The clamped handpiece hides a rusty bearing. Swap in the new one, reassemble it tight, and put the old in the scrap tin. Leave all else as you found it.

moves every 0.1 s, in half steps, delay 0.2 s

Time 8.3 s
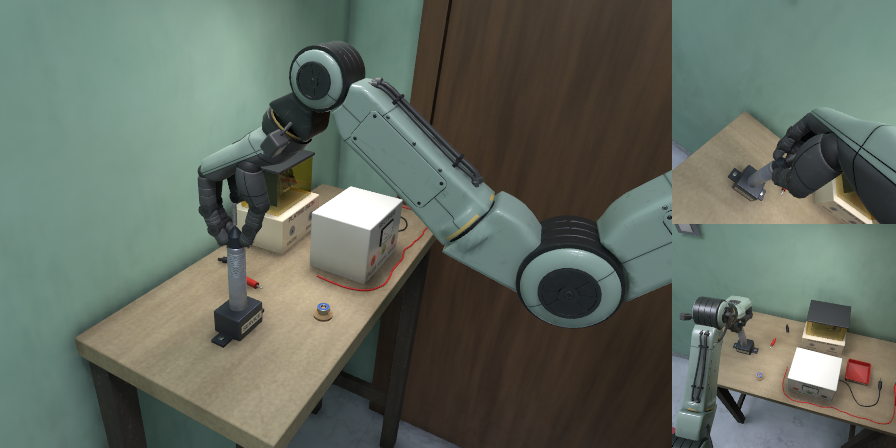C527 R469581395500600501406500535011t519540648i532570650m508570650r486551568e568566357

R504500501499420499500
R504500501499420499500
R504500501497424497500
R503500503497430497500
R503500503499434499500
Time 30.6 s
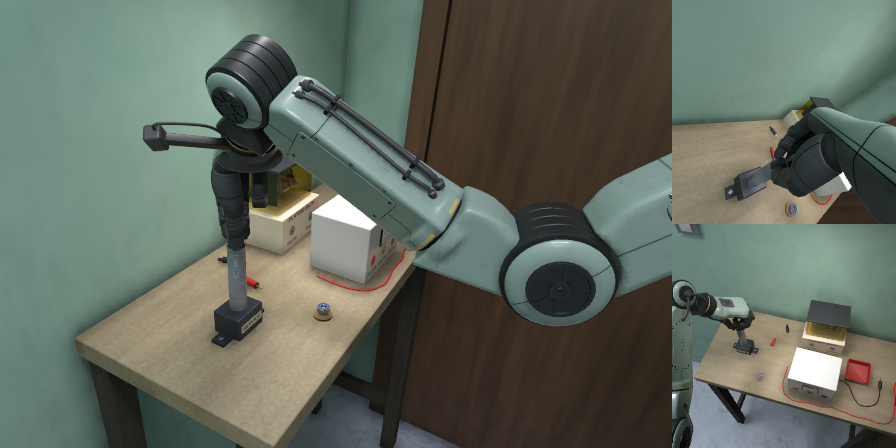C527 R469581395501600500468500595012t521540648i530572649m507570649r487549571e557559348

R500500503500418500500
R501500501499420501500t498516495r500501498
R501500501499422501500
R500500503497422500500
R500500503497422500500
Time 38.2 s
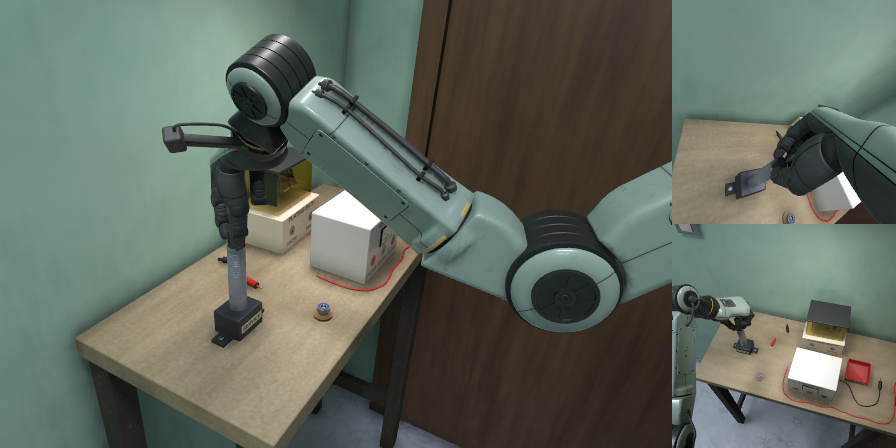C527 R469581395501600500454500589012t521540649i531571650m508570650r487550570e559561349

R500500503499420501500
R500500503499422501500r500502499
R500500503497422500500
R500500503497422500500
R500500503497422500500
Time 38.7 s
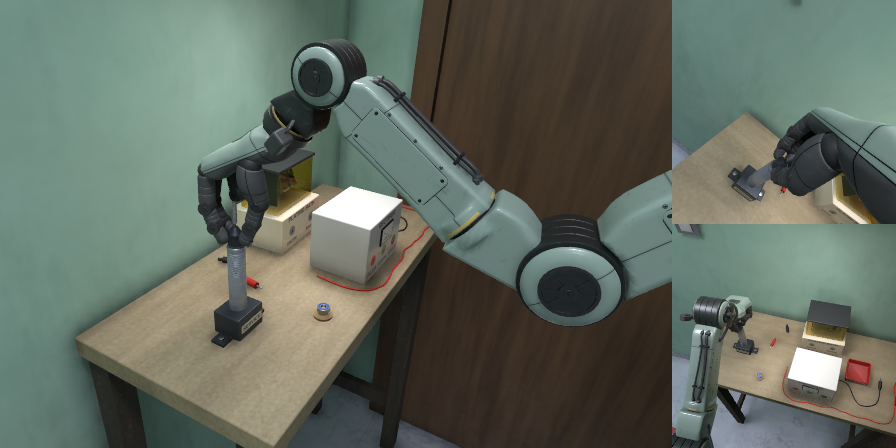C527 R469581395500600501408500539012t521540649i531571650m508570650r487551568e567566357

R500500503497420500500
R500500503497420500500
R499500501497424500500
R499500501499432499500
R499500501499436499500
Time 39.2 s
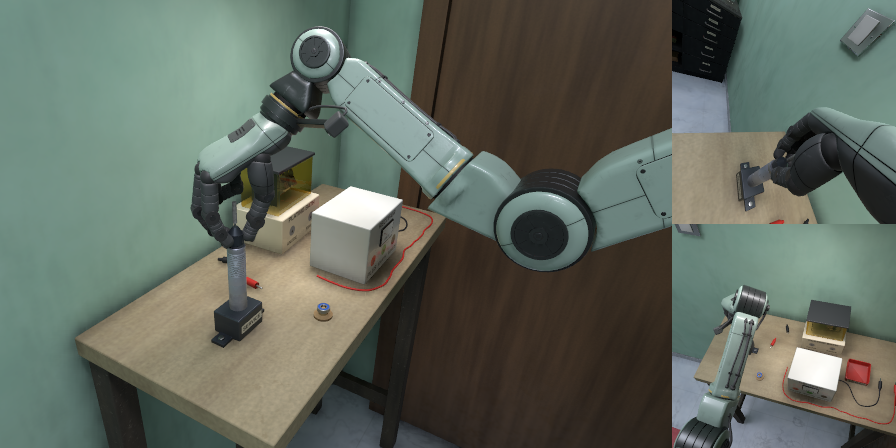C527 R469581395500600501406500465012t521540648i531571650m508570650r487552567e564557370

R499500501497446497500
R500500500497458497500
R500498500499466499500
R500500500499468499500t497516495
R500500500499468499500
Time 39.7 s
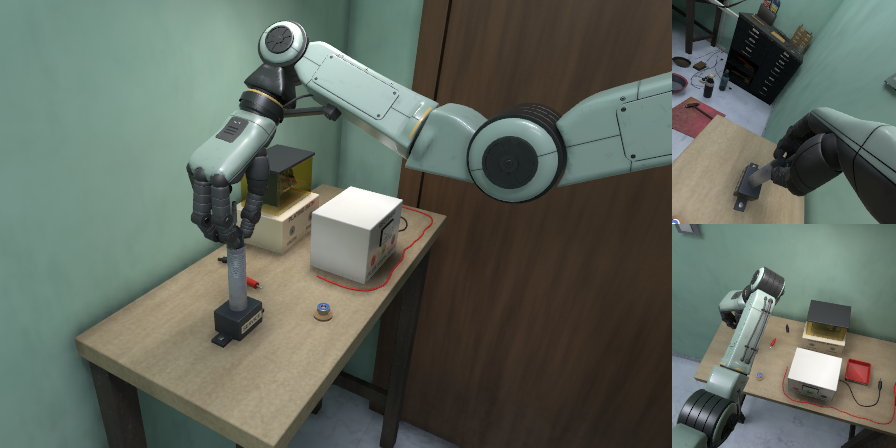C527 R469581395500600500442500419012t521540648i531571650m508570650r487552567e555540378

R500500500500468500500
R500500500500476500500
hold
hold
Rt497514496i498493498m500494497
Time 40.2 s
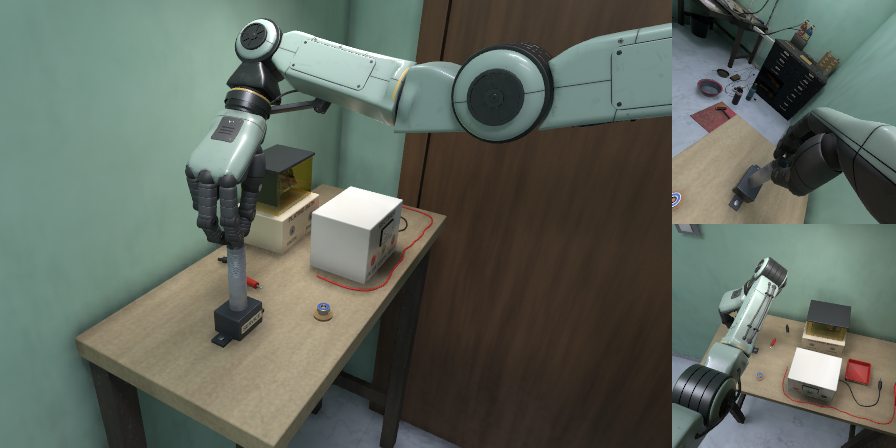C527 R469581395500600500465500407012t520540649i531571650m508570650r487552567e548524381

Rt497511496i498494498m500495497
Rt498506498i499497499m500497499
R500500500500502500500t501500500i501500500m500499500
R499500501500506500500m500500501
R500500500500514500500t501500500i500501500m500501500
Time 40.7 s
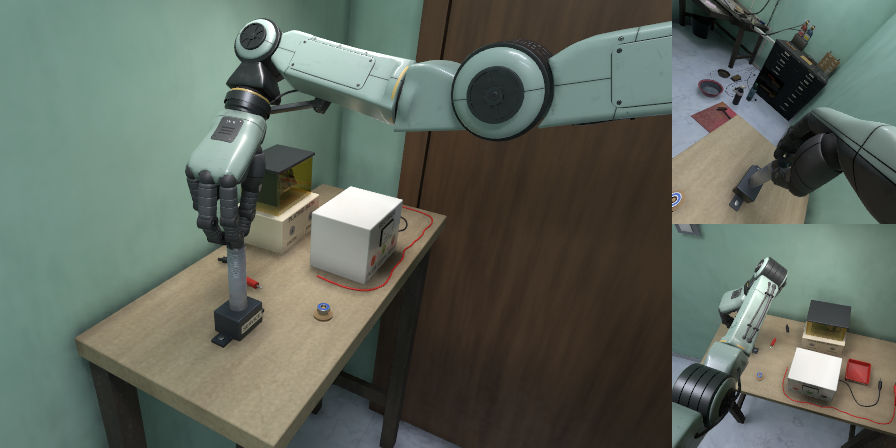C527 R469581395500600500464500407013t520540648i531572650m508571650r487552567e548524381

R501500501500524500500t500499500
R501500501500532500500i499501500m500501500
R500500500500538500500t500496499i500505499m500505499r500500501
R500500500500542500500i499505499m500506499r500498505
R500502500500544500500t499497500r500499506
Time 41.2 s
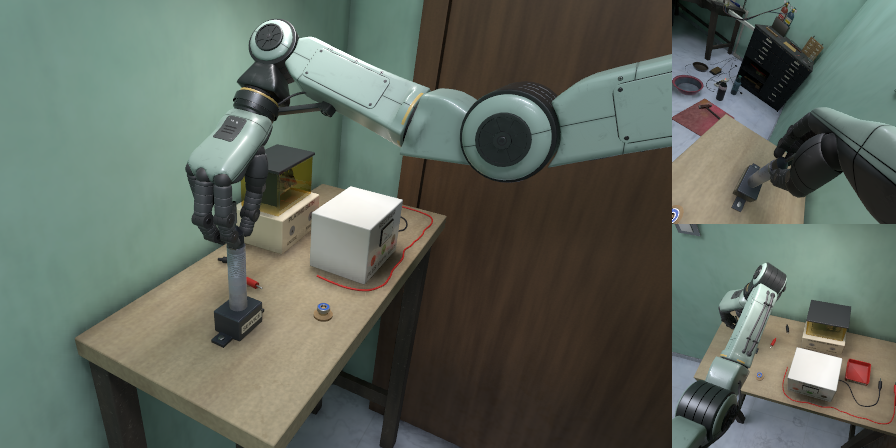C527 R469581395500600500445500416017t520537649i531574650m508573650r487552567e553535379

R503502500500552500500t499499500i499501500m500502500r500499506
R501500499500562500500r500499506
R501500499500568500500t500501500m500499500r500498505
R501500499500572500500r500498505
R500502497500576500500
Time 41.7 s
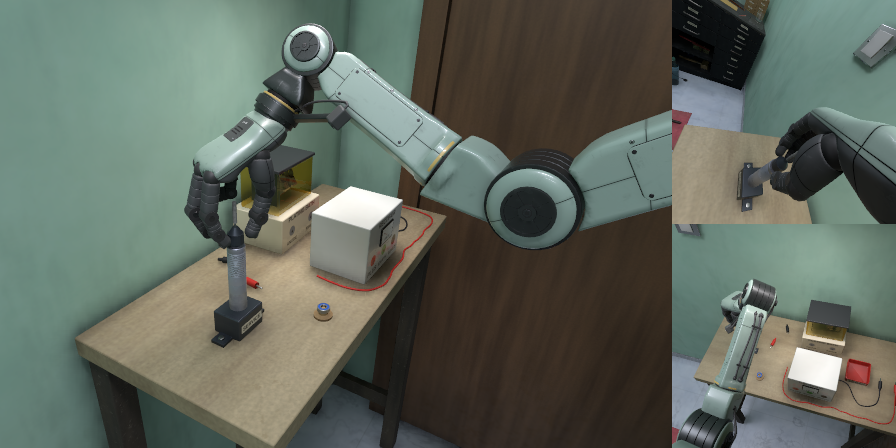C527 R469581395500600500414500448025t520534648i530578649m508579649r487550575e561552373

R499502499501578499500
R500500497501578499500
R500500497501578499500
R500500500501578499500
R500500500501578499500
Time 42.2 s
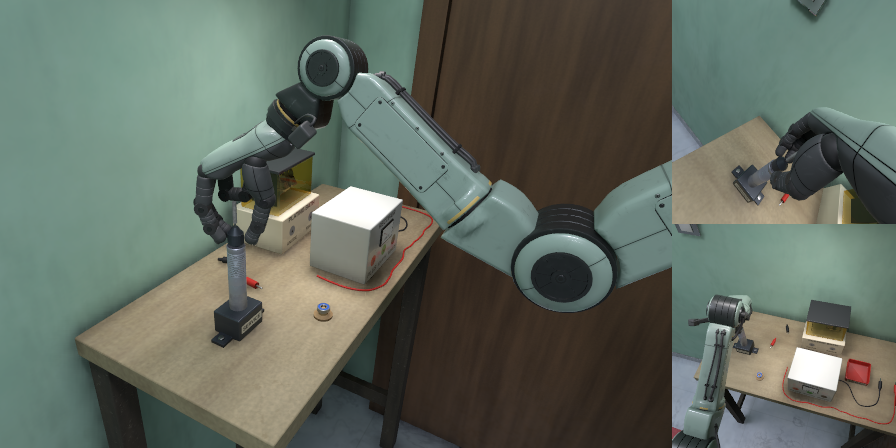C527 R469581395500600499403500526024t520535648i530578649m508578649r487548580e568565361

R499502499501580499500
R497502497501580499500
R497500497501582499500
R499500499501582499500
R499500499501582496500
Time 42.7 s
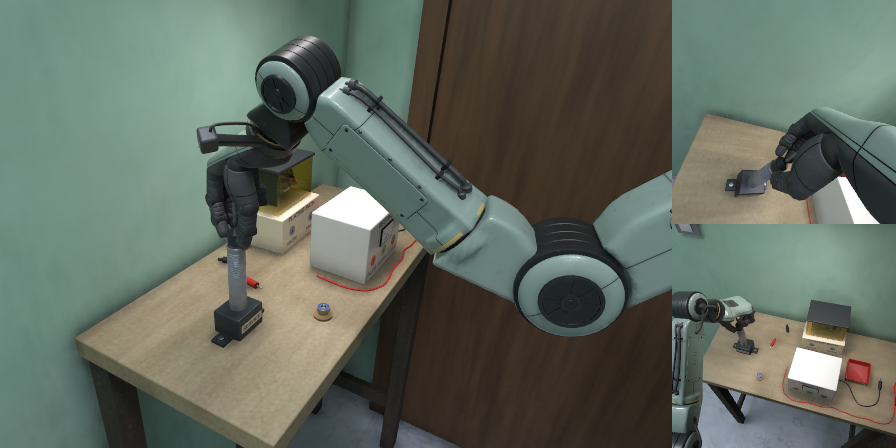C527 R469581395499600499442500581024t520535648i530578649m508578649r487548580e563564351

R499500499501576496500
R499498499500568497500
R500500500500564497500
R500498500501554499500
R500498500500542500500
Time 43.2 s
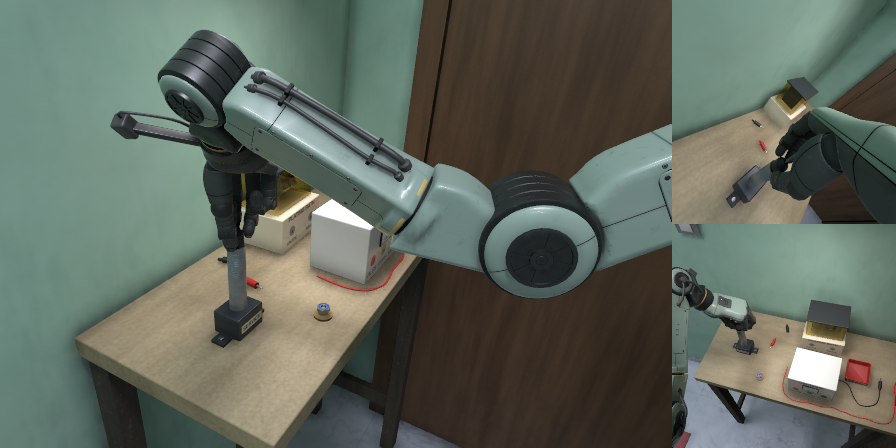C527 R469581395500600500518500598024t520535648i530578649m508578649r487548580e550551347

R499500499500536500500
R500500500499534499500
R500498500499532499500
R500498500500532500500
R500498500500522500500
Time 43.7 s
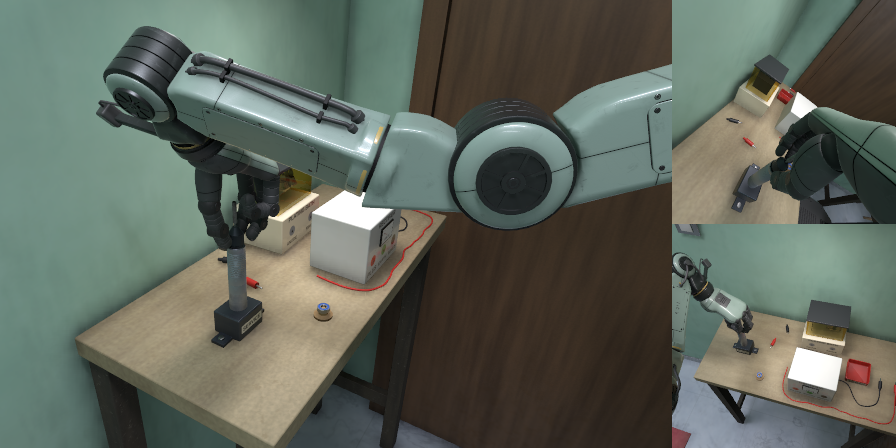C527 R469581395500600500555500584024t520535648i530578649m508578649r487548580e540534349

hold
hold
R500500500500498500500i500501500
R500500500500496500500t500503500i500498500m500497500
R500500500500494500500t500504500i500497500m500496500
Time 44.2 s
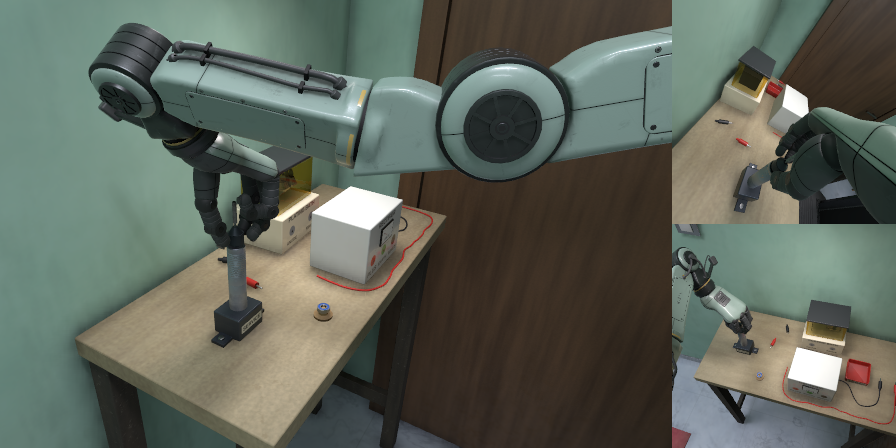C527 R469581395500600500565500576024t520535648i530578649m508578649r487548580e536524350

R500500500500492500500m500496500
R500500500500488500500t500499500i500497500m500496500
R500500500500482500500i500497500m500496500
R501502501500472500500m500496500
R500500500500462500500i500497500m500501500
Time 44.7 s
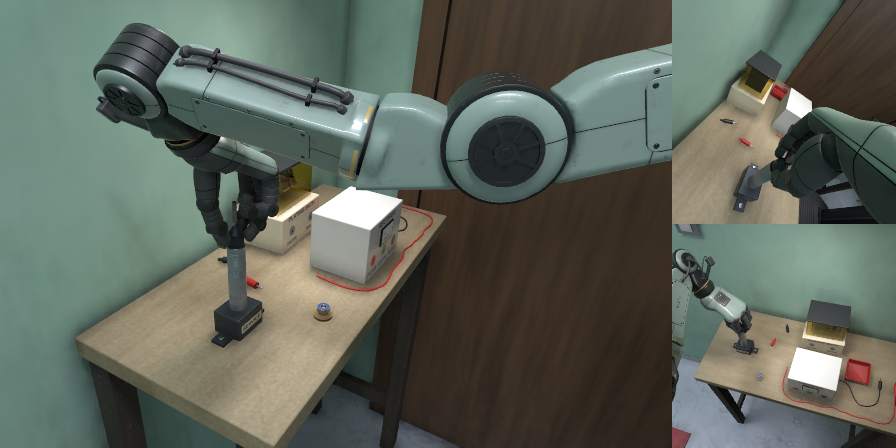C527 R469580395500600500560500580018t520537649i530575649m508574650r487548580e538529350

R501500499500456500500i500497500
R501500499501456501500t500501500i500501500m500499500
R501502499500448500500t500508498i500498499m500495499r500500498
R500502500500436500500t501514496i499495498m500492497r500500496
R501500501500430500500t501517495i499492497m500492496
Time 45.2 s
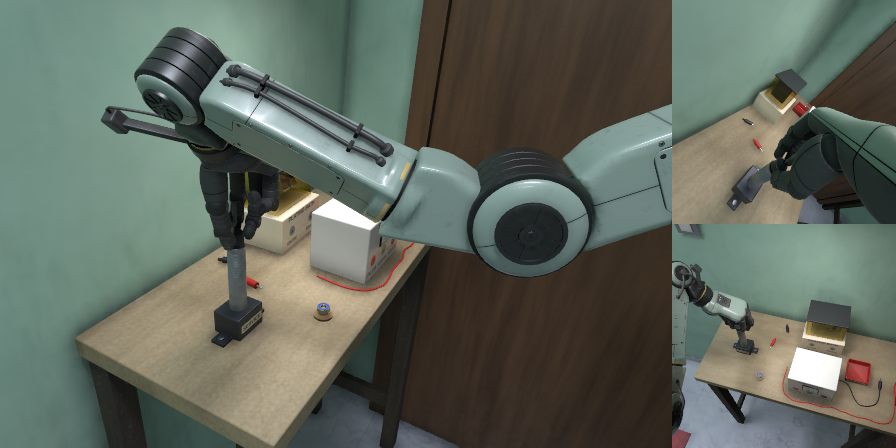C527 R469580395500600500523500597018t520536648i531573650m508572650r487548580e546545347

R501500501500426500500i499493498r500500496
R501500501499422501500m499492497r500500497
R501500501499420501500r500500497
R501500501500418500500r500501497
R501500501500418500500m500493497r500501497
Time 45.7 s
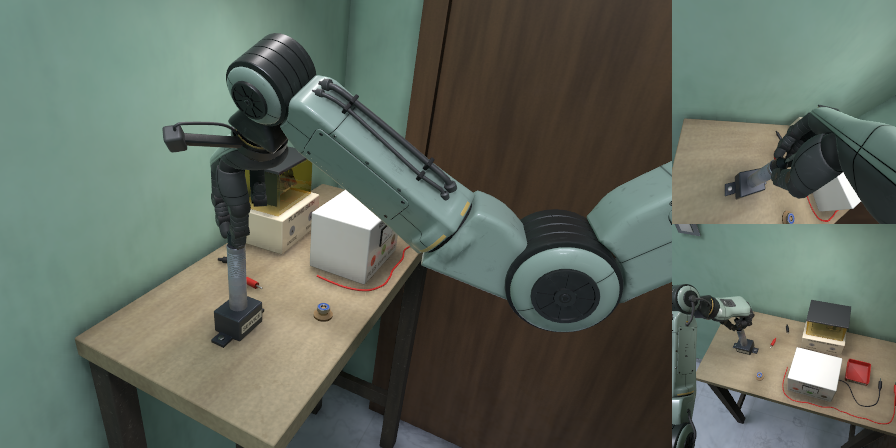C527 R469581395500600500454500589012t520539648i531572649m508570649r487549574e559561349

R500500503499420501500
R500500503497422500500r500501497
R500500500497422500500
R500500500497422500500
R500500500497422500500r500501498
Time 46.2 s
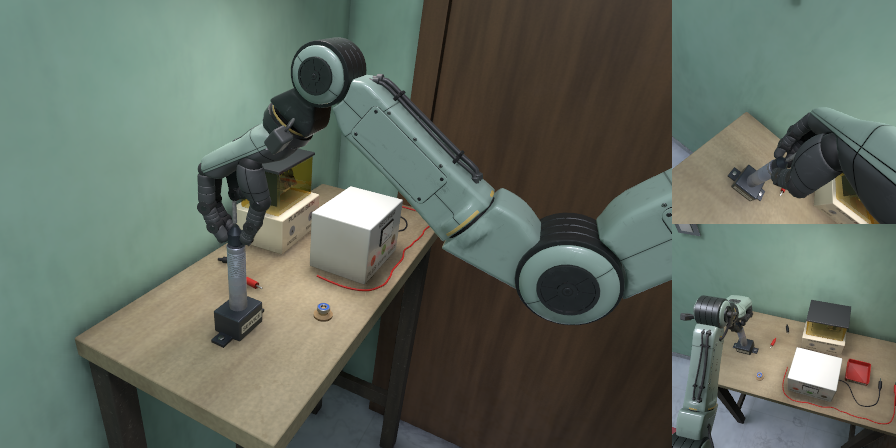C527 R469581395501600501405500532012t520540648i531572649m508569649r487550570e567566358

R500500500497420500500
R500500500499420499500
R500500500499426499500
R501500501497432500500
R500500500499436501500
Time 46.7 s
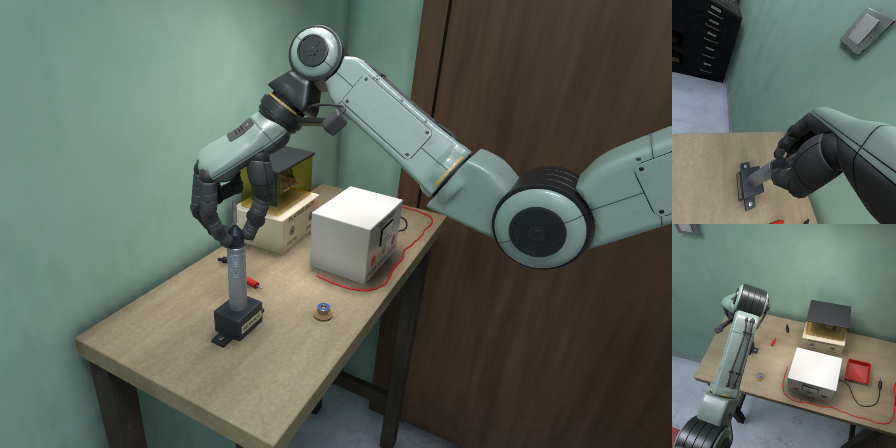C527 R469581395500600501409501458012t520540648i531572649m508569649r487551567e564557370

R500500500500446500500
R503500500500458500500
R501500499500466500500
R500500500500470500500
R501500501501470499500
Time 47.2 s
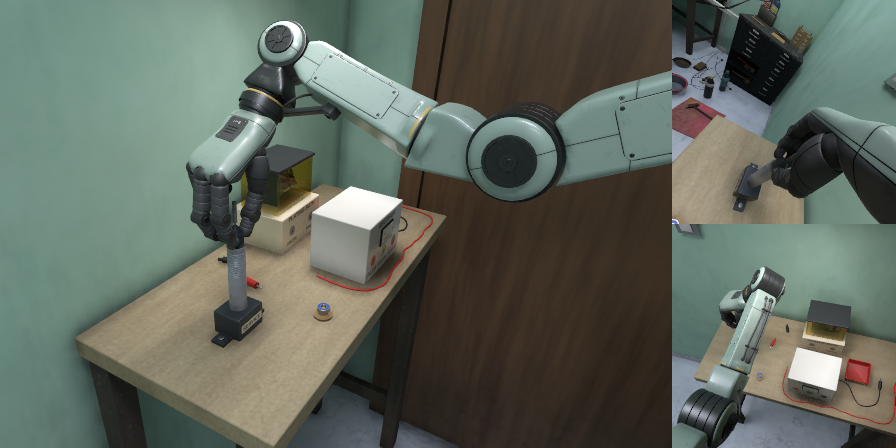C527 R469581395499600500442500419012t520540648i531572649m508570649r487551567e555540378

R500500500501468499500t500511497i499494498m500494498r500501500
R500500500500476500500t499509497i499495498m500495498
R503500500500490500500t499508498
hold
Rt500510498
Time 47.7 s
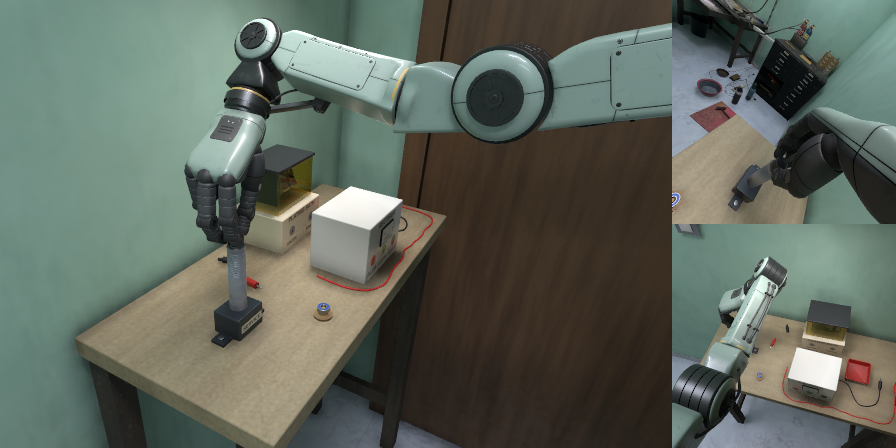C527 R469581395499600500464500407012t520539648i531572649m508570649r487552567e548524381

Rt501512497i499494499m500494498
R501500501t500506499i499497500m500497499
R501500501499502499500t500500499i500500499m500499500
R501500501500508500500t500499500i500500499m500501500
R501500501501514499500t500499500i500501500
R501500501501522499500t500499500i500501500m500501499
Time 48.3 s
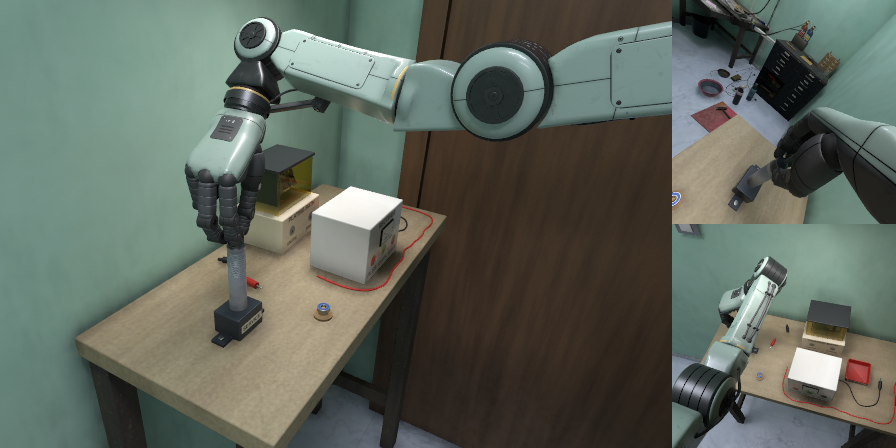C527 R469580395500600499464499407013t519539648i531572650m508570650r487552567e548523381

R500500500500534500500t500498500i500501500m500501500
R501502499499540501500i500502500m500502500
R501500501500542500500t500499500i500502500m500502500
R501500501500544500500
R500500500500552500500
